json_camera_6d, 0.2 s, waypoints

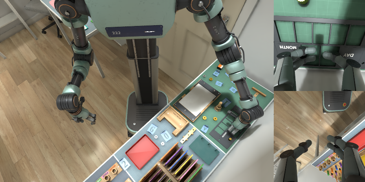R -267 160 939, 10 49 87, 99 0 -11, 41, tips 0 -30 145, 12 28 147, -12 28 147. L 577 221 1045, 10 50 86, 74 -62 27, 15, tips 0 17 130, 12 -16 131, -12 -16 131. Base. Camera 1069, -10 -49 -87
{"right": {"position": [-0.267, 0.160, 0.939], "rotation": [0.053, -0.872, 0.486, 0.994, -0.001, -0.109], "gripper": 0.041, "thumb": [0.000, -0.030, 0.145], "index": [0.012, 0.028, 0.147], "middle": [-0.012, 0.028, 0.147]}, "left": {"position": [0.577, 0.221, 1.045], "rotation": [-0.666, -0.612, 0.426, 0.739, -0.617, 0.270], "gripper": 0.015, "thumb": [0.000, 0.017, 0.130], "index": [0.012, -0.016, 0.131], "middle": [-0.012, -0.016, 0.131]}, "base": [0.000, 0.000, 0.000]}

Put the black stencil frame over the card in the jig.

{"right": {"position": [-0.267, 0.161, 0.939], "rotation": [0.053, -0.872, 0.487, 0.994, -0.001, -0.110], "gripper": 0.041, "thumb": [0.000, -0.029, 0.146], "index": [0.012, 0.029, 0.147], "middle": [-0.012, 0.029, 0.147]}, "left": {"position": [0.577, 0.221, 1.046], "rotation": [-0.667, -0.612, 0.425, 0.739, -0.617, 0.270], "gripper": 0.006, "thumb": [0.000, 0.012, 0.130], "index": [0.012, -0.011, 0.131], "middle": [-0.012, -0.011, 0.131]}, "base": [0.000, 0.000, 0.000]}
